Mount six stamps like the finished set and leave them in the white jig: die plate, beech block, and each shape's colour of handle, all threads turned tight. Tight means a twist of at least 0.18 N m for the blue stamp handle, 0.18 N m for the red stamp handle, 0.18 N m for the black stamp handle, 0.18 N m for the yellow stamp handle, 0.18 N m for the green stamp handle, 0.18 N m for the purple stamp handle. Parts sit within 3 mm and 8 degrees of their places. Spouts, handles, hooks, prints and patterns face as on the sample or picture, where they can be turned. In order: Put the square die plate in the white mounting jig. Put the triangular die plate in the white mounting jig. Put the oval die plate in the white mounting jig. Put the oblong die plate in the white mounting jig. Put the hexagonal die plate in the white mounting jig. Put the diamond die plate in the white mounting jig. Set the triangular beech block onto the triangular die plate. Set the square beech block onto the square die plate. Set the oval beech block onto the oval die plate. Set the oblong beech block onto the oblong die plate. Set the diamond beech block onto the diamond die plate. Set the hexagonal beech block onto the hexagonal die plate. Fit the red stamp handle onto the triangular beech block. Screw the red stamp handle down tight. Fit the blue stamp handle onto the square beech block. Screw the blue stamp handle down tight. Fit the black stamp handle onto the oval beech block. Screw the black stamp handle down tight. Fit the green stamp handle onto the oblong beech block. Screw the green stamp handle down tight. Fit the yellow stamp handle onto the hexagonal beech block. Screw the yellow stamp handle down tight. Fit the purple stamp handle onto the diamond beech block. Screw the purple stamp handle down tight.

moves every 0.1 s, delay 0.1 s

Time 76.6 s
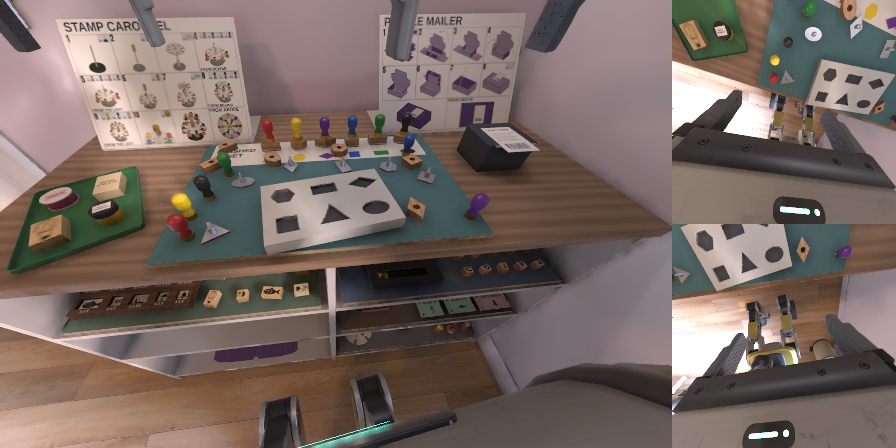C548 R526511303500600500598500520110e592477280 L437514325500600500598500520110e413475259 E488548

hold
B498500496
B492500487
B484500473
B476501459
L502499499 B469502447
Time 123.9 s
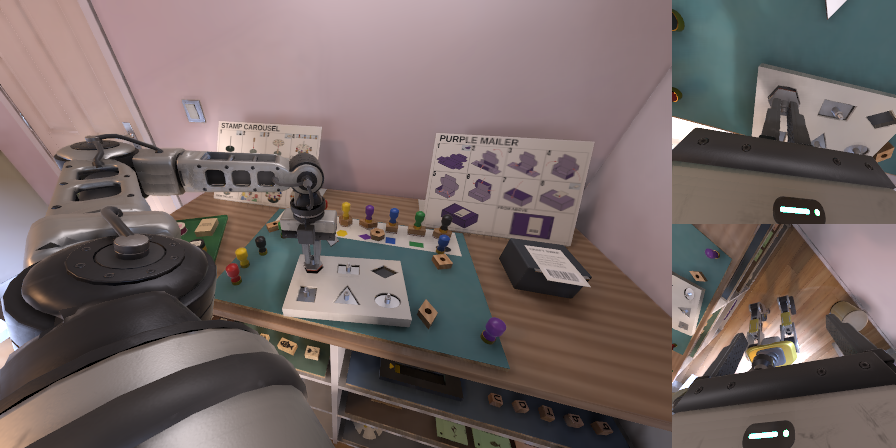C535 R576515240500600500564500423110e587481171 L487596347500600500599500489011e418533329 E550535

L500505500
L501506500
L501507500
L500507500
L500506500
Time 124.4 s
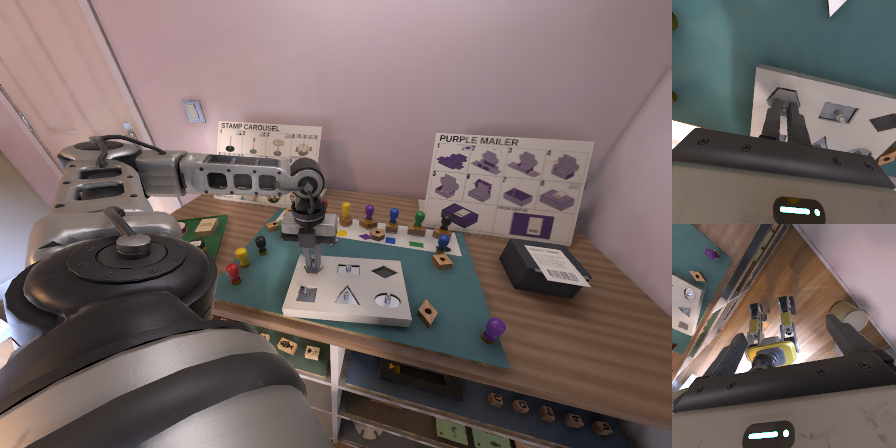C535 R576515240500600500564500423110e587481171 L487599347500600500599500489011e418534329 E550535

L500504500
hold
L499500500
hold
hold
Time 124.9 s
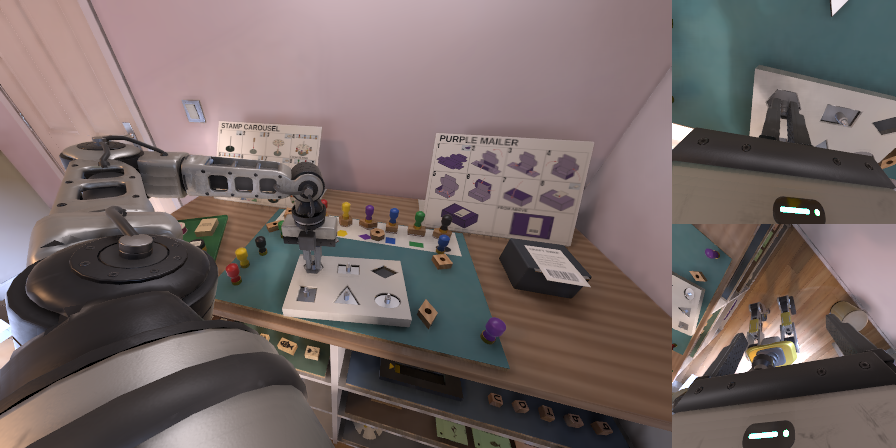C535 R576515240500600500564500423110e587481171 L487600347500600500599500489011e418534329 E550535

L500500500
hold
L500500500500500500511
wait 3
L500499500
L500493500
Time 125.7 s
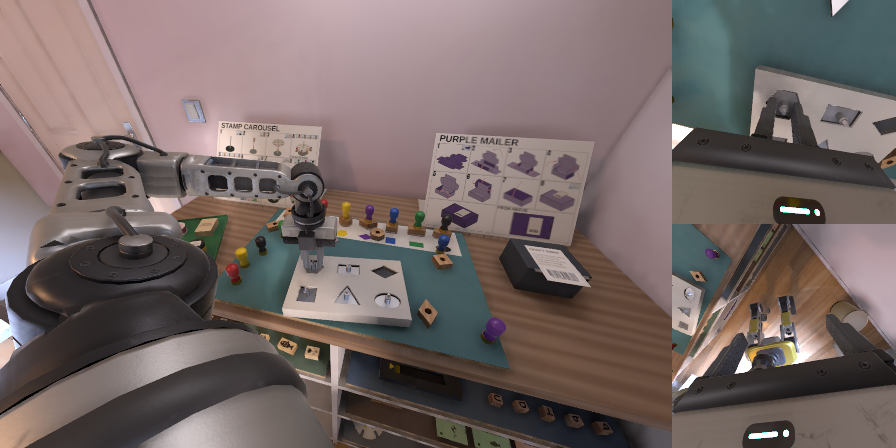C535 R576515240500600500564500423110e587481171 L487600347500600500599500489022e418534329 E550535

L501485501500498500500
L502478506500489500500
L504474513500478500510
L508480523499465500500
L511488531499456500500
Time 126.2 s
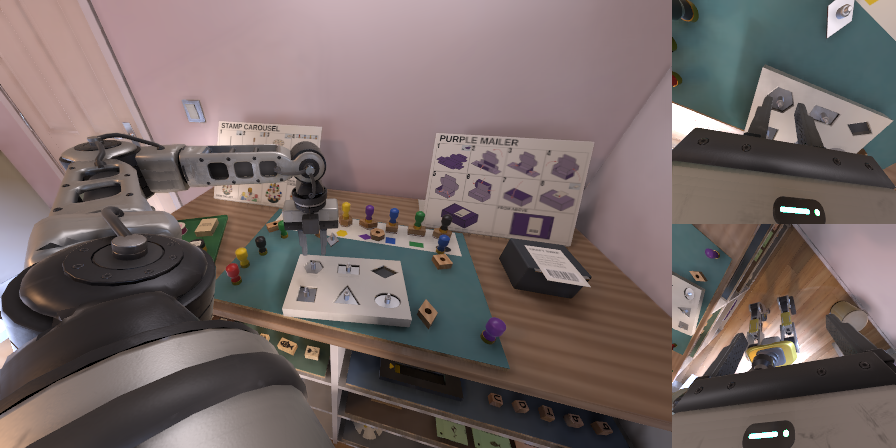C535 R576515240500600500564500423110e587481172 L489589353500600500598500520032e420534331 E550535

L512494535500452500500
L512497536501451501500e521505515
L512500536500451501500e522504515
L512502536500452500500e522504513
L511504533501458500500e521505511
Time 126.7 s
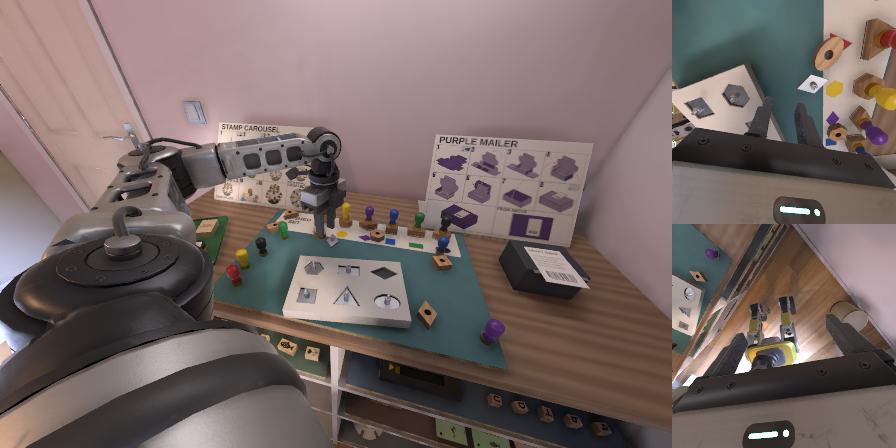C535 R576516240500600500564500423110e587481171 L495589372500600499546501589032e432538339 E550535

L509504528501466500500
L506505519501479500500
L503505510
hold
L500501501
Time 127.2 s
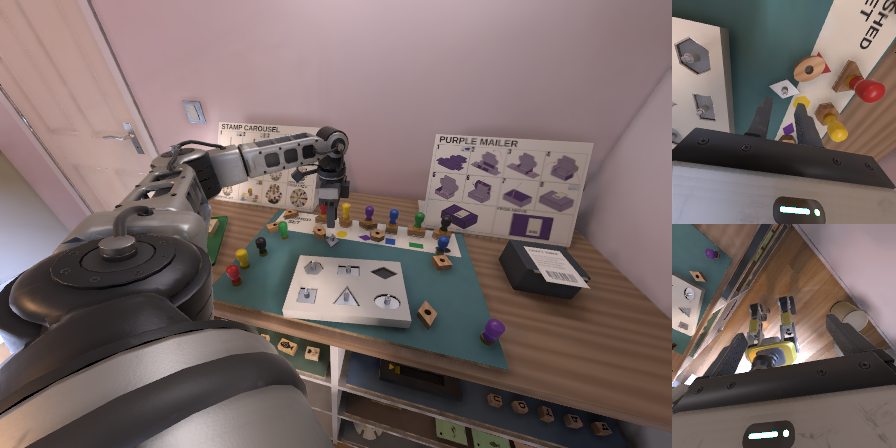C535 R576516240500600500564500423110e587481171 L498591380500600500515500599032e438540341 E550535

hold
hold
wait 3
L500507500500499500492
L500515500
L500525500500499500500
